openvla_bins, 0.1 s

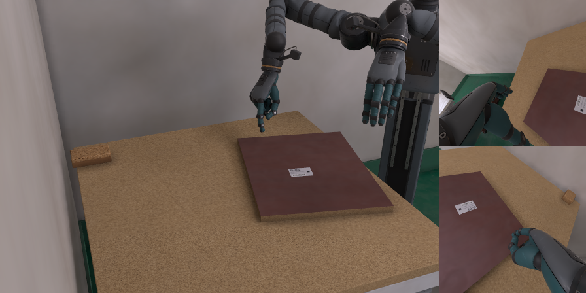R 166 -87 1467, 39 82 42, -78 54 -33, 0, tips 33 78 95, 29 109 121, 6 41 64, -10 38 59, -22 37 55. L 352 -85 1118, 2 88 47, 44 -43 79, 96, tips 15 12 123, 21 -106 124, 4 -106 125, -13 -107 122, -28 -104 102. Camera 696, -2 -88 -47

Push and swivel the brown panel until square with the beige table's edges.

132 124 143 125 127 126 0 128 128 128 128 128 128 128 128 128 128 128 128 128 128 128 128 127 128 128 128 128 255 128 128 128 128 128 128 128 128 128 128 128 128 128 128 128
